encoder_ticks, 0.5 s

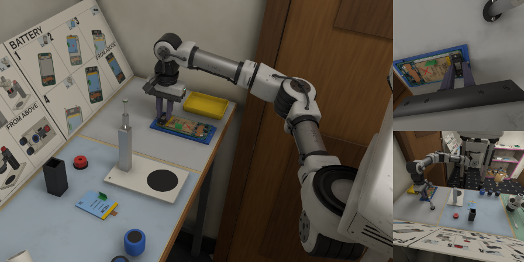R joints 63 100 -86 75 -82 96 -89, 789 -256 894, 1 0 -100, 98 20 1, 19. Torso joints 530. Base. Camera 281 561 1577, 34 -72 -61, -86 -50 10
2766,3182,1067,2900,1120,3138,1036,19,530,0,0,2048

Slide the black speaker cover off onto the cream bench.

2685,3192,1053,2787,1122,3145,1149,0,530,0,0,2048
